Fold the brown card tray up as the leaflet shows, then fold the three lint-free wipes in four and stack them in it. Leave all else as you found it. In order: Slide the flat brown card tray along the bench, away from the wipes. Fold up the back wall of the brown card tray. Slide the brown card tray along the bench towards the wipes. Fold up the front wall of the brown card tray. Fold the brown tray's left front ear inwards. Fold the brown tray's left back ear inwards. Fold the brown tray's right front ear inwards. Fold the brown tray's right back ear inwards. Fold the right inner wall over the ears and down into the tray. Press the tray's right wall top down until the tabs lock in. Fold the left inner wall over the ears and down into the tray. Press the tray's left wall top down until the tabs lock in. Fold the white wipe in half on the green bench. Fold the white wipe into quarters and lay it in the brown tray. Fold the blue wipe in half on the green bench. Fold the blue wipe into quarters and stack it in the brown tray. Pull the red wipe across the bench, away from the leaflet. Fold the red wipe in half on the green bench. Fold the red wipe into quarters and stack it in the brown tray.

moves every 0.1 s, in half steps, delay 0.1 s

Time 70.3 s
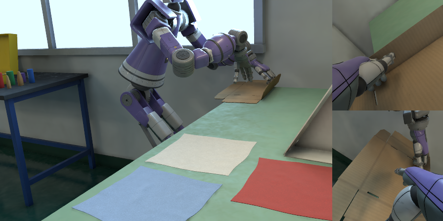C516 R579588669486597481554524581096t515494624i525640601m504651604r488629610e512555626 L617604716499600499412499547000t565404580i523420605m505416611r487422606e566577793

L522500527500498500500 B495488496
L522500527500498500500 B495487496
L523500527500498500500 B494486495
L525500530500498500500 B493486495
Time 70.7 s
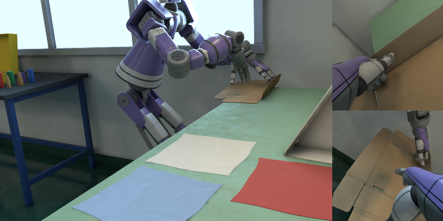C516 R574588665485597481555524580096t515494624i525640601m504651604r488629610e507555622 L618604716499600499412499547000t565404580i523420605m505416611r487422606e564576792

L522500531500498500500 B493486495
L524500534500498500500 B493486495
L526500532500496500500 B493485494
L528500533 B493484494
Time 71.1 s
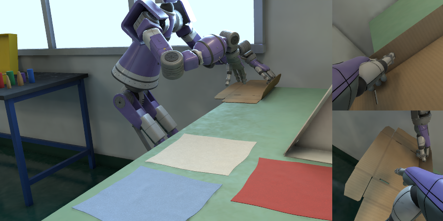C516 R568588659485597481556524579096t515494624i525640601m504651604r488629610e500555618 L618604716499600499412499547000t565404580i523420605m505416611r487422606e560574791

L526500532 B493484494
L528498535500498500500 B493484495
L529500537500496500500 B493484494
L527500537 B493483494
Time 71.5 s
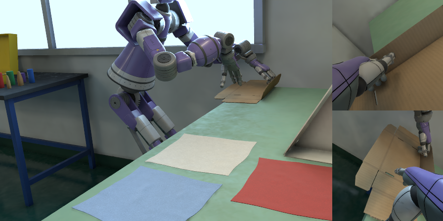C516 R561588653485597481558524578096t515494624i525640601m504651604r488629610e492555613 L618604716499600499412499547000t565404580i523420605m505416611r487422606e556572789

L526500534500498500500 B493483494
L530500535500498500500 B492483494
L528500535500496500500 B492484494
L528500535 B493484494
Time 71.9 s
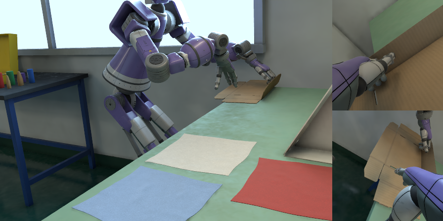C516 R554588646485597482559524577096t515494624i525640601m504651604r488629610e485555607 L618604715499600499412499547000t565404580i523420605m505416611r487422606e552569786

R500500500 L529500537 B493484494
L530500535501498498500 B493484494
L526500532501496498500 B492484495
L527500537 B493484495
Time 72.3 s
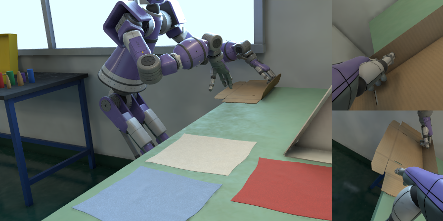C516 R547588640484597482560524576096t515494624i525640601m504651604r488629610e477554603 L618604715499600499412499547000t565404580i523420605m505416611r487422606e548567783

L526498532500498500500 B493484495
L526500532 B493485494
L524502532500498500500 B493485494
L524500532500496500500 B494486495
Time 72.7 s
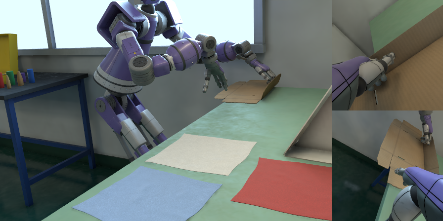C516 R540588634484597482561524575096t515494624i525640601m504651604r488629610e469554598 L618604716499600500412499547000t565404580i523420605m505416611r487422606e544565780

L523500529 B494487495
L523500527500498500500e507486512 B494487495
L521500529 B494487495
L520498526500498500500 B495487496
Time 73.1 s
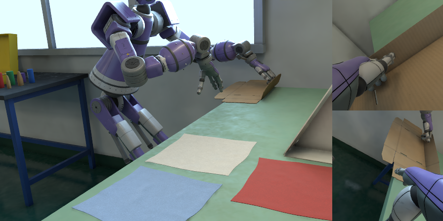C516 R534588629484597482563524574096t515494624i525640601m504651604r488629610e463555594 L618604716499600500411499546000t565404580i523420605m505416611r487422606e541563777

L520498524 B495488496
L521500522500498500500 B495489496
L517502521 B495491497
L515500521500498500500 B496491497
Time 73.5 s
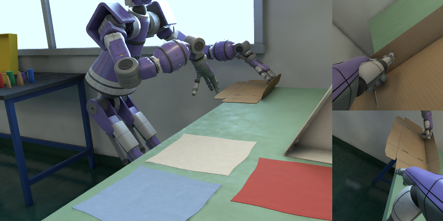C516 R529588625483597483563524573096t515494624i525640601m504651604r488629610e457555591 L618604715499600500411499546000t565404580i523420605m505416611r487422606e539561774

L514500518 B496492497
L513500514 B497492497
L513500514 B497493498
L511500513500498500500 B497494498
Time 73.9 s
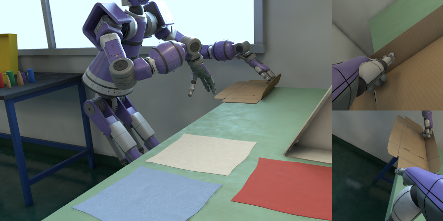C516 R525588622483597483564524573096t515494624i525640601m504651604r488629610e453555588 L617604716499600500411499546000t565404580i523420605m505416611r487422606e537560771

L509500513 B498495498
L507500510 B498496498
L507500506 B499497499
L503500505
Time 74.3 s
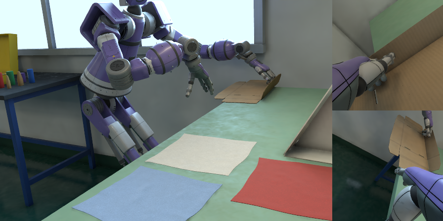C516 R523588620483597483564524573096t515494624i525640601m504651604r488629610e450555587 L617604716499600500411499546000t565404580i523420605m505416611r487422606e535559769

L501500504 B499499499
hold
hold
L500500500
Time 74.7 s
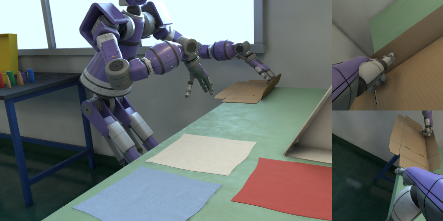C516 R522588620483597483565524572096t515494624i525640601m504651604r488629610e449555587 L617604716499600500411499546000t565404580i523420605m505416611r487422606e535559769

hold
hold
hold
L498488501
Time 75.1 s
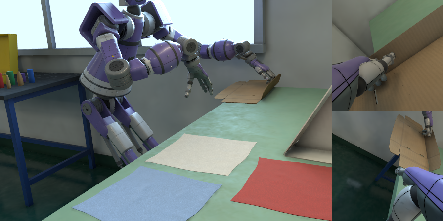C516 R522588620483597483565524572096t515494624i525640601m504651604r488629610e449555587 L617604716499600500411499546000t565404580i523420605m505416611r487422606e535559769

L494474500502500501500
L492460500
L493452494503502503500
L497446487504502507500
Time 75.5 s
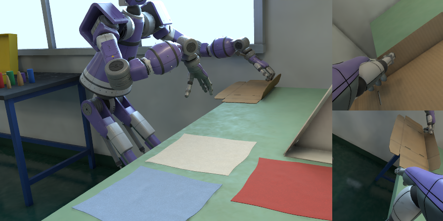C516 R522588620483597483565524572096t515494624i525640601m504651604r488629610e449555587 L616598716498600501411498546000t565404580i523420605m505416611r487422606e535557770

L500444479504502509500
L503446468504500509500
L508446457506500510500
L512458451506500510500
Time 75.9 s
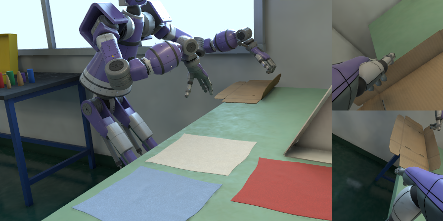C516 R522588620483597483565524572096t515494624i525640601m504651604r488629610e449555587 L616587711492600504412491547000t565404580i523420605m505416611r487422606e540554767

L516472450506500510500
L519484447504500507500
L523490446505500505500
L527496449505500505500
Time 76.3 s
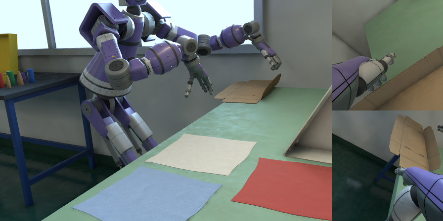C516 R522588620483597483565524572096t515494624i525640601m504651604r488629610e449555587 L619582700486599507413484546000t565404580i523420605m505416611r487422606e548550754

L528496452503500505500
L526498460501500504500
L519498468501500502500
L511500484
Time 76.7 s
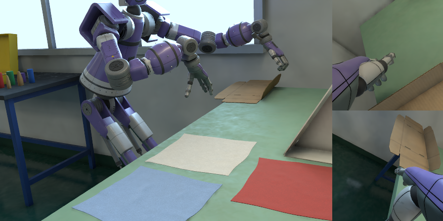C516 R522588620483597483565524572096t515494624i525640601m504651604r488629610e449555587 L624581691481598509414479546000t565404580i523420605m505416611r487422606e553545740

L504500493
hold
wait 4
L499498502
hold
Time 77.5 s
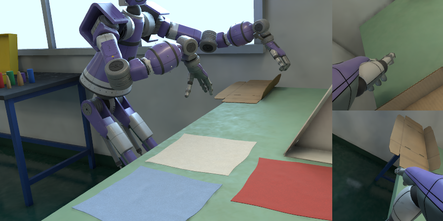C516 R522588620483597483565524572096t515494624i525640601m504651604r488629610e449555587 L625581690482598510414479546000t565404580i523420605m505416611r487422606e553544737

hold
hold
Lt502502501i500499502
Lt510520514i499494511m500497503r500499502
Lt506553533i499485518m500491508r500492508
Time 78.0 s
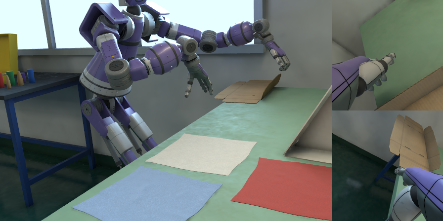C516 R522588620483597483565524572096t515494624i525640601m504651604r488629610e449555587 L625581690482598510414479546000t566406581i523419607m505416611r487422606e553544737

Lt478580541i498478515m500485511r500482514
Lt444585529i499483507m500486509r501480512
Lt451553513i499494501r501484506
Lt468527499i500499500m500494502
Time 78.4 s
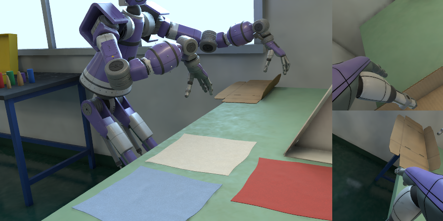C516 R522588620483597483565524572096t515494624i525640601m504651604r488629610e449555587 L625581690482598510414479546083t536494626i521394624m504399624r487401621e553544737

Lt488511497m500496501r500496501
Lt494507498r500497500
Lt497504499
hold
L500502500t499491501i500504501m500505500r500505500
